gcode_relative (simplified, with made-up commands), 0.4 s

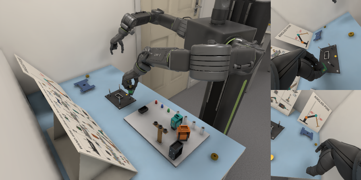R 473 -339 153, 0 0 -100, 100 0 0, 34, tips 13 7 105, 12 71 106, 5 36 62, -9 34 55, -18 32 50. L 477 -3 97, 0 0 -100, -85 52 0, 15, tips 13 -24 105, 19 -52 106, 5 -52 105, -9 -35 47, -18 -35 43. Base. Camera 634 656 557, -21 -79 -57, -96 29 -4

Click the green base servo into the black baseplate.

T1 G91 G1 X0.0 Y0.0 Z0.0 A0.0 B0.0 C0.0 S34.4
T2 G91 G1 X18.6 Y-27.6 Z1.2 A-0.1 B-0.2 C15.4 S0.4
